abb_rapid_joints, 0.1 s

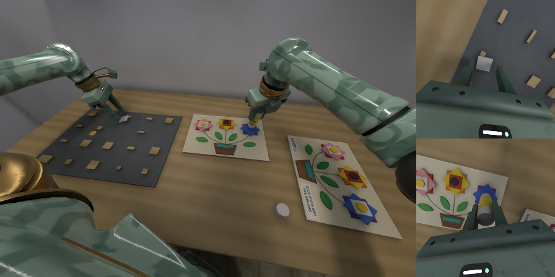R joints 103 -7 -77 59 106 -104 47, 621 98 93, 22 15 -96, 76 -65 7, 29. L joints 89 101 -78 91 133 -91 -35, 406 593 47, 17 -19 -97, -77 -64 -1, 48. Torso joints 183. Base. Head 32 49. Camera 206 41 412, 56 34 -75, 52 -85 0
T_ROB_R: MoveAbsJ [103.4,-6.5,-77.5,59.0,105.9,-104.1,46.7], vmax, fine, tool0;
T_ROB_R: g_MoveTo 28.8;
T_ROB_L: MoveAbsJ [88.6,100.9,-78.3,90.6,133.2,-91.5,-35.3], vmax, fine, tool0;
T_ROB_L: g_MoveTo 48.3;
Set_torso [183.2];
Set_base [0.0,0.0,0.0];
Set_head [31.5,48.7];

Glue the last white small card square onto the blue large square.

T_ROB_R: MoveAbsJ [103.4,-6.6,-77.5,58.9,105.9,-104.1,46.7], vmax, fine, tool0;
T_ROB_R: g_MoveTo 18.9;
T_ROB_L: MoveAbsJ [88.1,100.1,-78.5,89.8,132.8,-91.7,-35.3], vmax, fine, tool0;
T_ROB_L: g_MoveTo 45.3;
Set_base [0.0,0.1,0.0];
